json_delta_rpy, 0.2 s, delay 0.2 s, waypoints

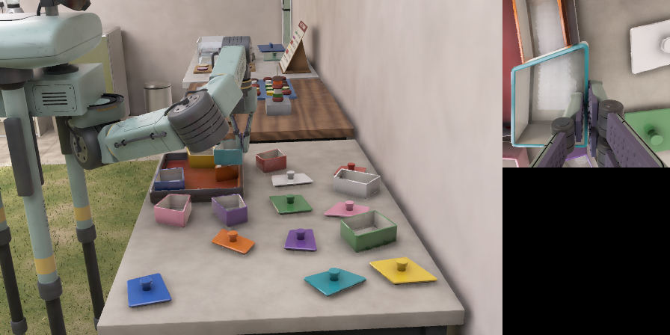R 559 129 946, 2 1 -100, 100 -7 2, 3. Base. Camera 636 -1287 1409, -4 94 -35, 100 3 -4

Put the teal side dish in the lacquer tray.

{"arm": {"position": {"x": -14.2, "y": -25.7, "z": -8.6}, "rotation": {"roll": -0.4, "pitch": 1.0, "yaw": 6.1}, "grip": 0.00}, "base": {"forward": 0.5, "left": 0.4, "turn_left": 0.0}}
